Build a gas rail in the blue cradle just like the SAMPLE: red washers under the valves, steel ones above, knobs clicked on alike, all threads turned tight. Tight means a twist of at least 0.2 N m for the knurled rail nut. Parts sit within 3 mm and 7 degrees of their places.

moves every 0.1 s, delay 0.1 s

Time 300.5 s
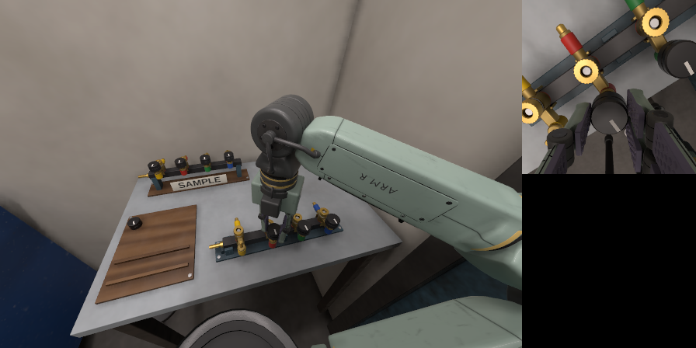C540 R508588307500600500593500464031e580551257

R499502501500499500500
R499506502500498500500
R500509501
R500510500
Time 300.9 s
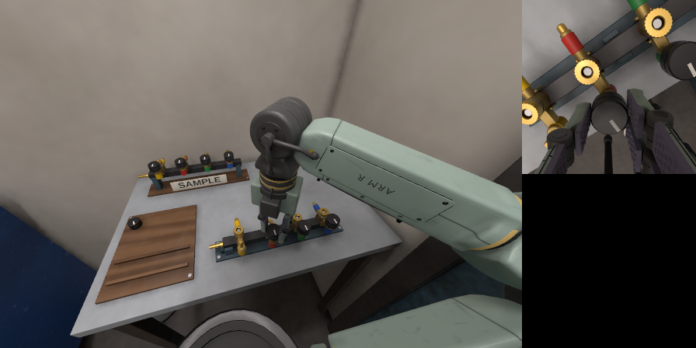C540 R508590307500600500594500466031e580552258

R500509500
R499509501
R499511502
R499514503
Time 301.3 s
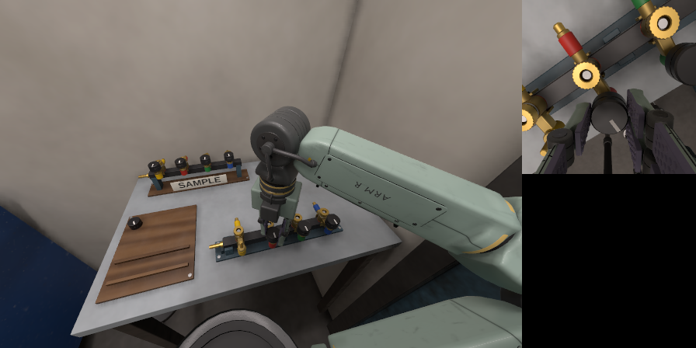C540 R508592307500600500594500466031e580553258

R499514504
hold
hold
R499508503
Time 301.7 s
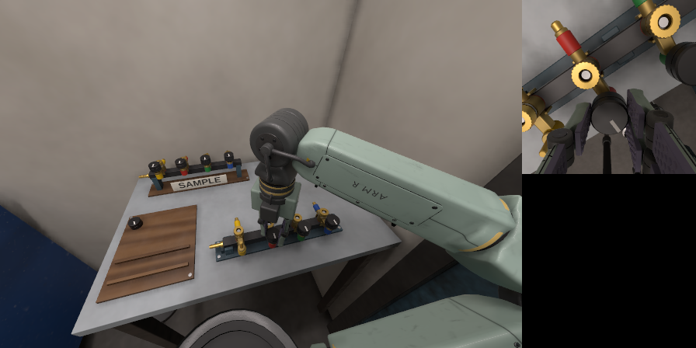C540 R508593307501600499594499466031e580553259

R499504502
R500500501
R500497500
hold
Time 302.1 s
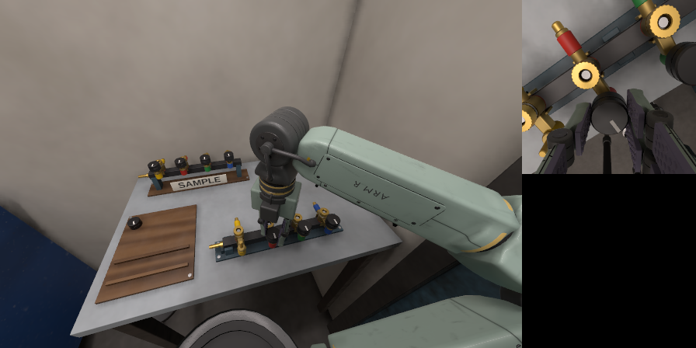C540 R508592307501600499594499466031e580552258

R500497499
hold
hold
R500496499500500501513
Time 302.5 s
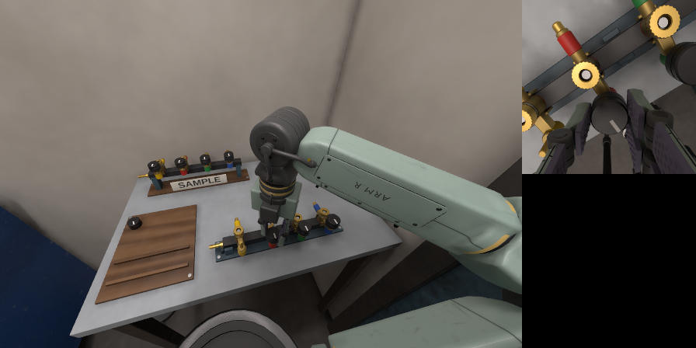C540 R508592307501600500594499466031e580552257

hold
hold
hold
R500500501
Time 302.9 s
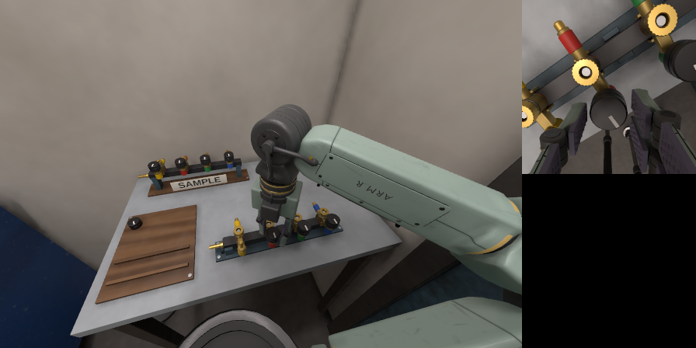C540 R508591306500600500594500466045e580553257

R499492501
R496484501
R487484503500502500500
R477491505500503500500
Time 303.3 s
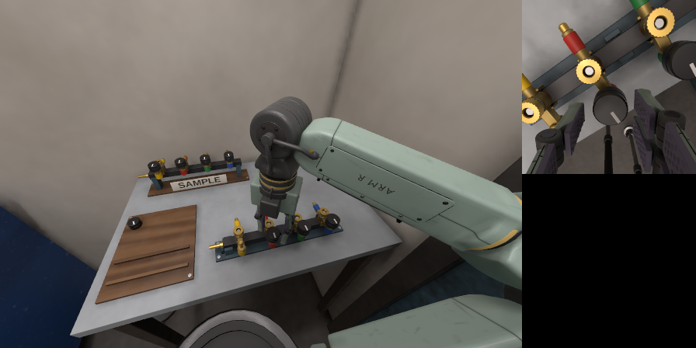C540 R506587307500600500594500466045e578548259

R464499507500505500500e485482534
R455505509500507500500e481488549
R451508510500507500500e476494558
R451508510500507500500e472499559
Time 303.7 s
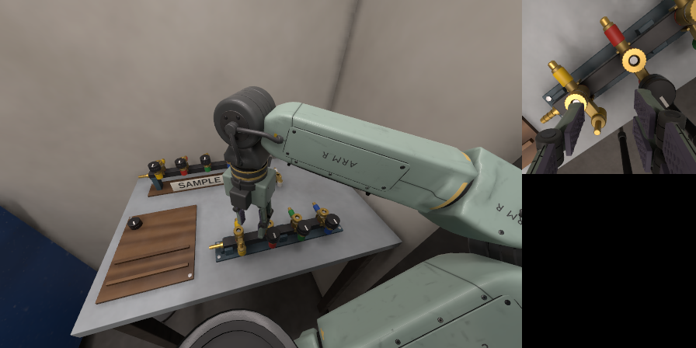C540 R490587310500600500591500458045e570542278

R449508511500508501500e467500558
R449508511500508501500e464502554
R450508510501508501500e460506552
R450509510501507501500e457505547
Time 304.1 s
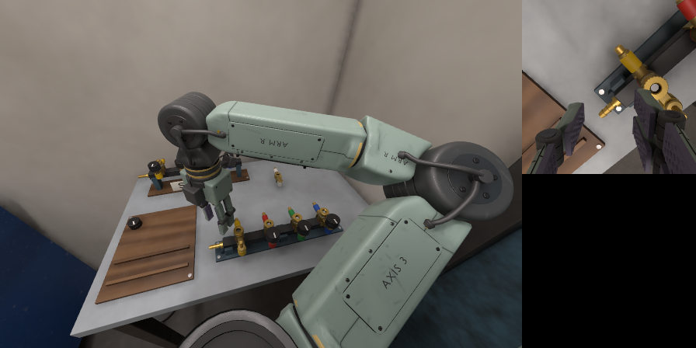C540 R468590315500600499585499448045e554543302

R449509511501507501500e455506543
R449508511500508500500e453506538
R449508511500508500500e452504531
R450508511501508501500e452511529
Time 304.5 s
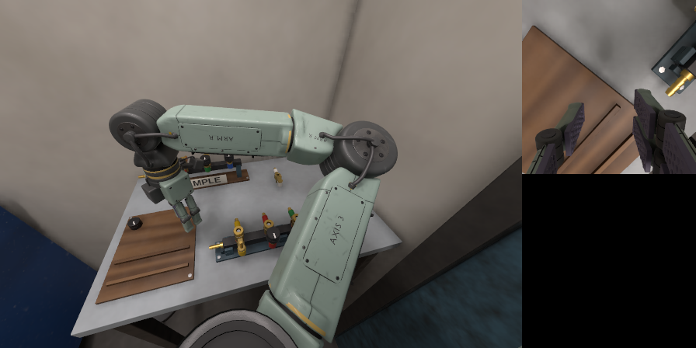C540 R447594319501600499579499438045e533544318

R450508511501508501500e452510525
R450509511500507501500e453503518
R449509511501507501500e452498512
R450509511501508501500e453500509
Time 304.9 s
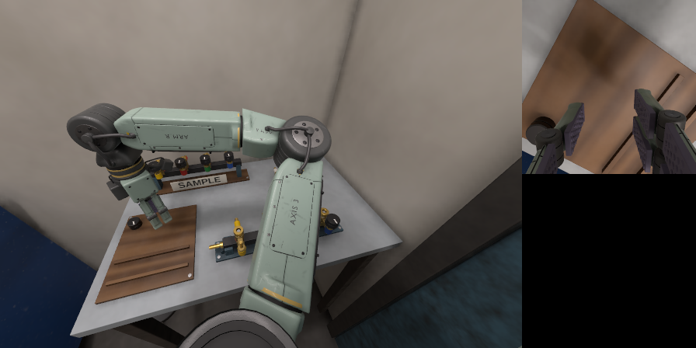C540 R425597323500600499571499430045e511546327

R455509510500507501500
R461509510500506501500
R473512507501504501500
R486514504
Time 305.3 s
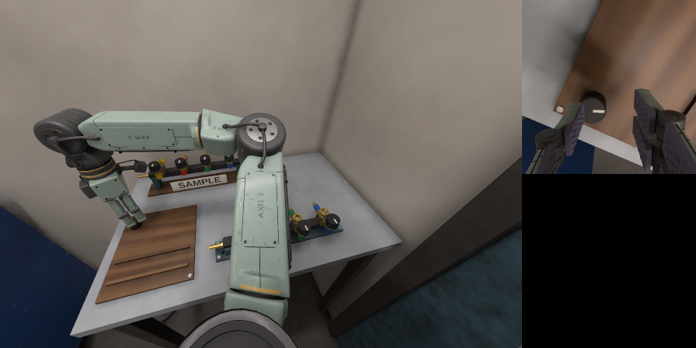C540 R406601327500600499564499423045e495547329

R496510502
hold
hold
hold
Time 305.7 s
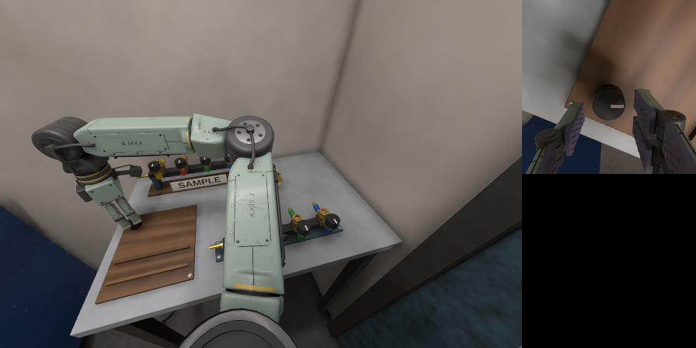C540 R404604328500600500564500423045e495548329

R500506501500506500500
R500513501500510499500
R500516500500507500500
R500514500500503500500
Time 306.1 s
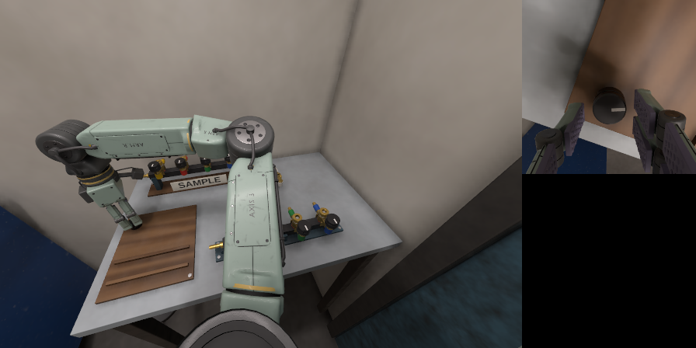C540 R404608328500600500557500418045e495549330

R500508500
hold
hold
R500499500500500500479
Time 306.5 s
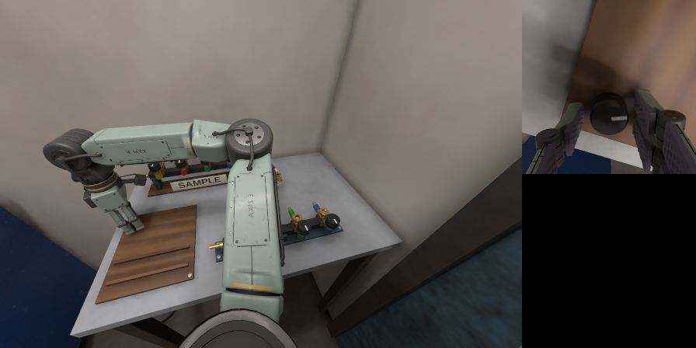C540 R404611328500600500556500417045e494550330

hold
R500500500
hold
hold
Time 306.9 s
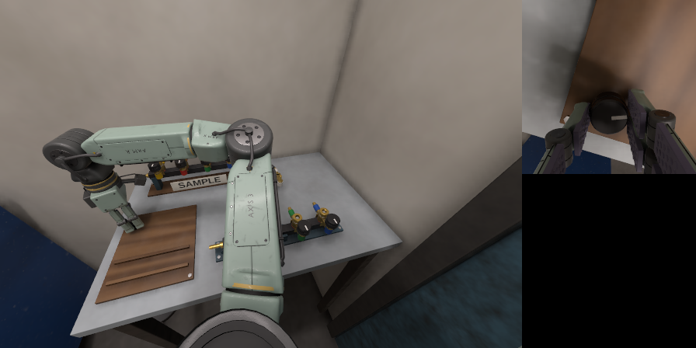C540 R404610328500600500556500417032e494550330

hold
hold
hold
hold
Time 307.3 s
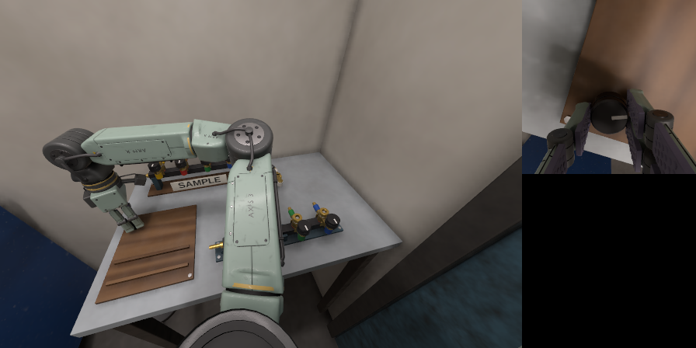C540 R404610328500600500556500417031e494550330

hold
R501491500
R504481499
R516478496500502500500
R529480491500504500500
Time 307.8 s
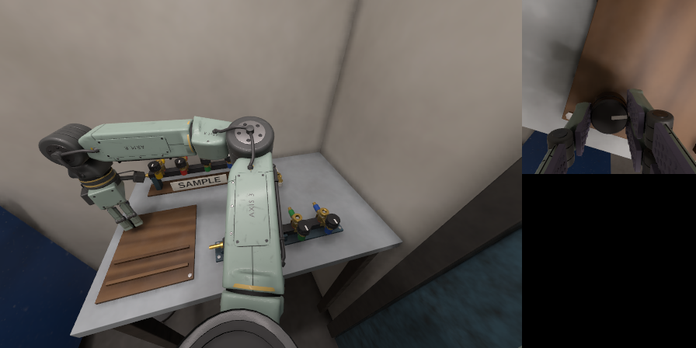C540 R405607328500600500556500417031e495548329

R540485488500506500500e540492493
R548487485499507500500e547494490
R552489484499508500500e550495487
R552489484499508499500
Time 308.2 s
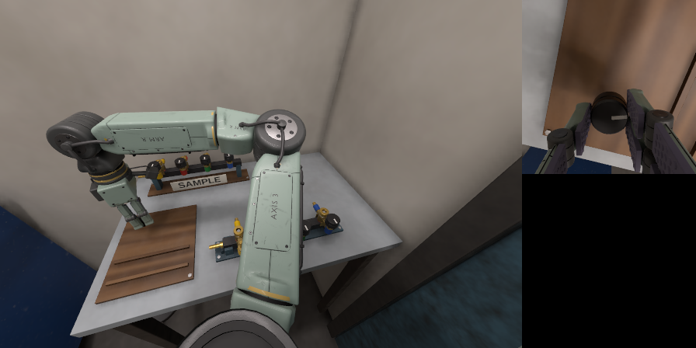C540 R423599322499600501548501412031e517543324

R551489484499508499500
R551490484499508499500
R551490484499508499500
R551489484499508499500e547505472
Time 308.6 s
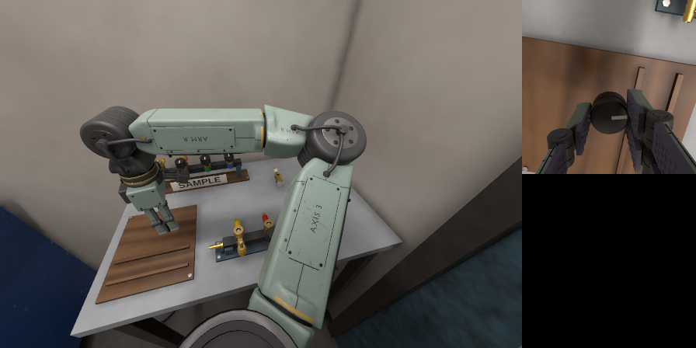C540 R446594315499600501537501407031e539542314

R551489484499508499500e546509470
R551489485499508499500e545510467
R552489485499508499500e545503455
R551490485499508499500e543499446
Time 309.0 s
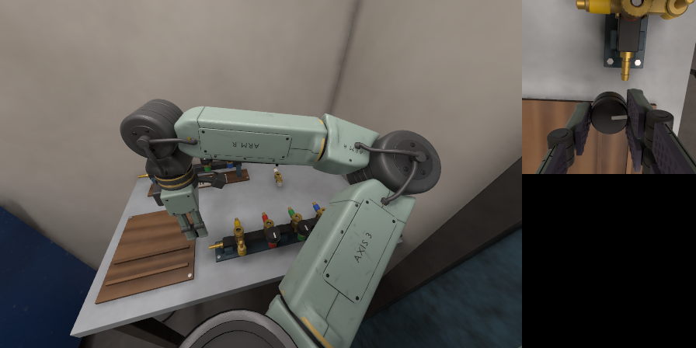C540 R467590308499600500525501403031e559545298

R547491485500507499500e537501446
R541493487500505499500e529499447
R528500492499503499500e519500463
R516505495499502500500
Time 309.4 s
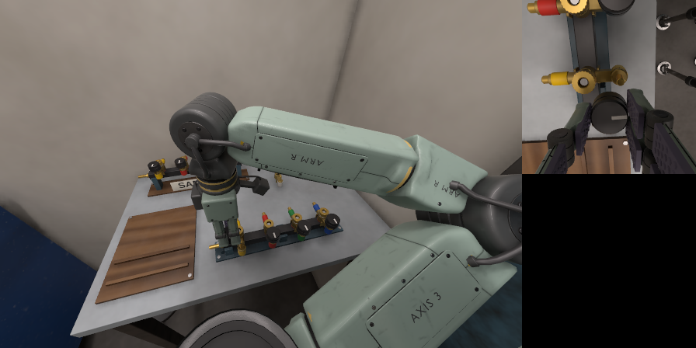C540 R486586303500600501516501401031e572545277

R506505498
R502502500
hold
R500500500
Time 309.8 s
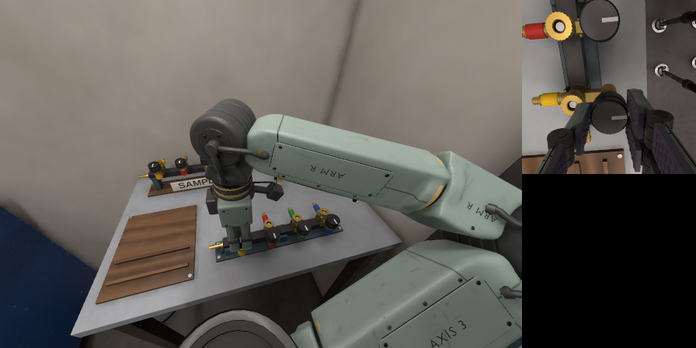C540 R489588302500600500515500401031e573547276

R500501500
R500504500
R500508501
R500512501500499500500
R499513501
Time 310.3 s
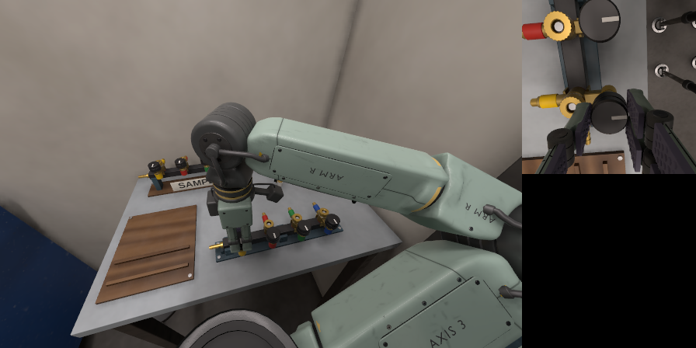C540 R489590302500600500515500401031e574548276

R499512501
R499514502
R499514503
R499514503
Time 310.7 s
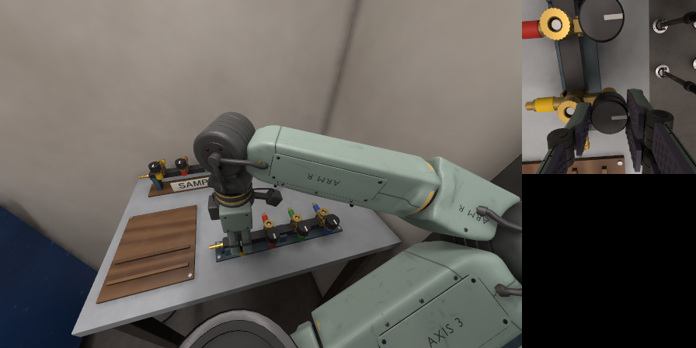C540 R489592303500600500516500401031e573549277

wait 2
R499510502
R499505502
R500501501
R500498499
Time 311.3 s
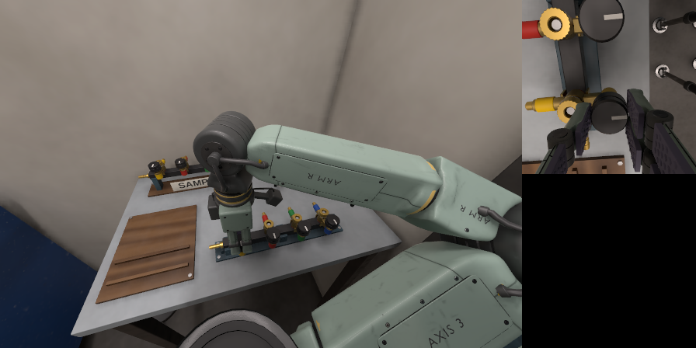C540 R489592302500600500516500401031e573548276

R500498499500500500500
hold
hold
R500497499499500500513
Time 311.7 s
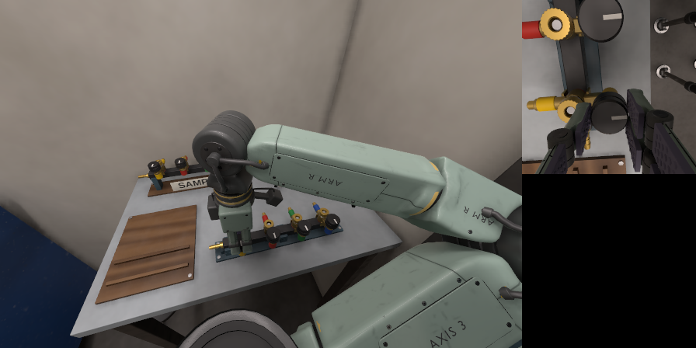C540 R489592302500600501516501401031e574548275

hold
hold
hold
hold
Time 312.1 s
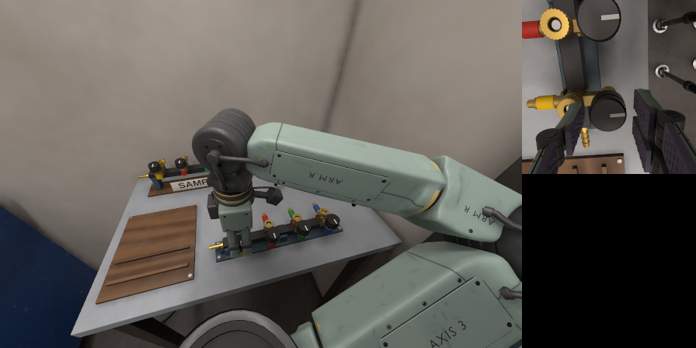C540 R489591302500600500516500401044e574548275

hold
R500495500
R500486500
R499474504e494491503
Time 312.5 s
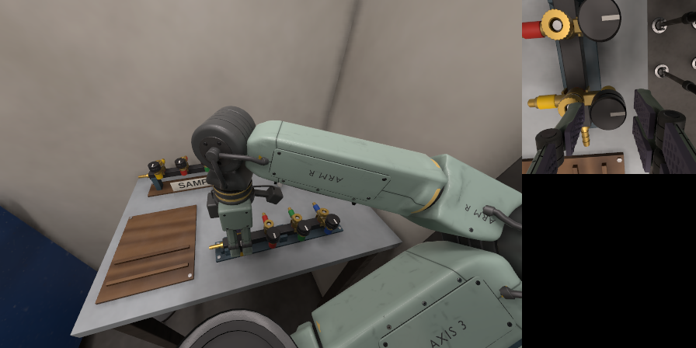C540 R489588302500600500516500401044e573546275

R497463511e490488510
R495461520500500500536e485488519
R493462529e481491529
R493471529e483494527
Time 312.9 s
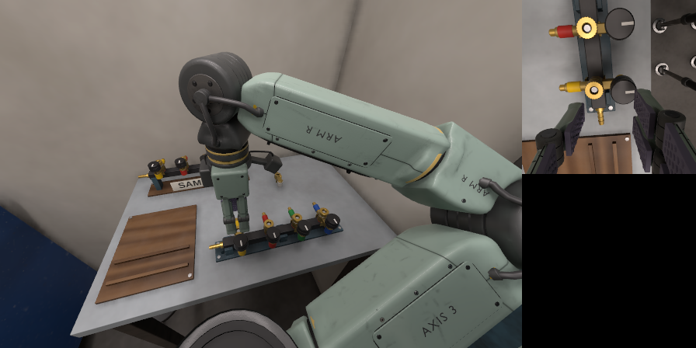C540 R487572310500600500516500401048e568542283

R494479524
R496489514
hold
hold
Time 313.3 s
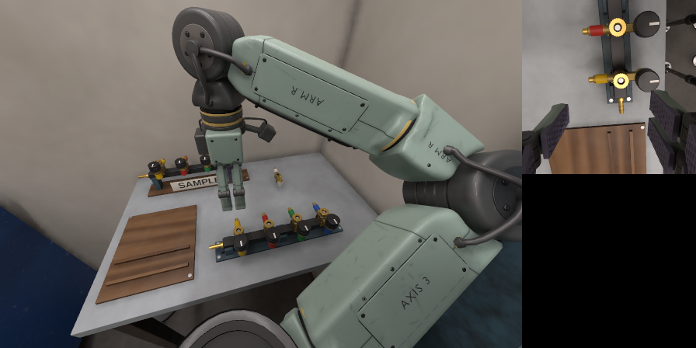C540 R485566316500600500516500401080e563540287

R500500500
hold
hold
hold
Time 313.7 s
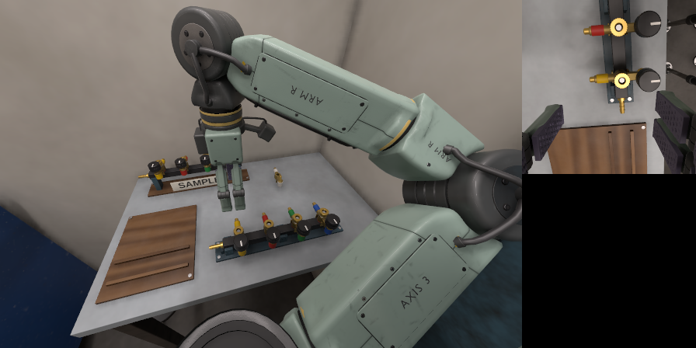C540 R485566316500600500516500401080e564540287

hold
hold
hold
hold
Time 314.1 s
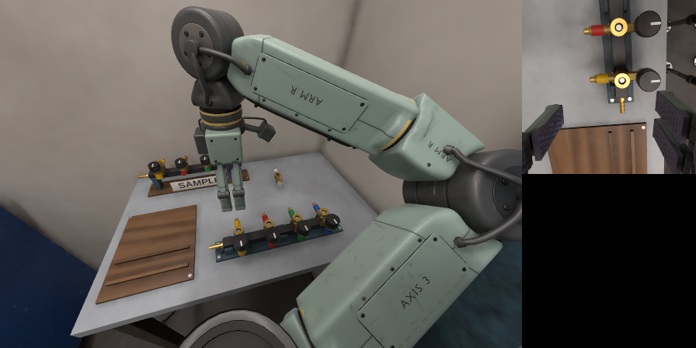C540 R485566316500600500516500401080e564540287

done
